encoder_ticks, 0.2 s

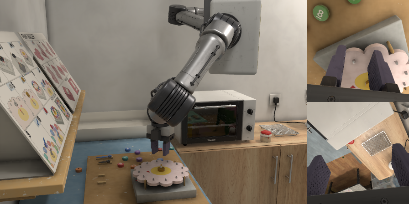R joints 108 31 72 121 72 89 26, 48 -622 488, 0 0 -100, 0 -100 0, 94. L joints 28 60 -78 132 39 -79 -29, 251 247 108, 0 0 -100, -98 22 0, 36. Torso joints 493. Base. Camera -22 1325 542, 26 -94 -21, -96 -27 -1
3279,2401,2865,3420,2872,3064,2344,94,2365,2732,1159,3553,2490,1144,1724,36,493,0,0,2048

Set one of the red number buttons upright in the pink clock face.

3279,2401,2865,3420,2871,3064,2344,94,2326,2668,1213,3532,2478,1092,1972,36,493,0,0,2048
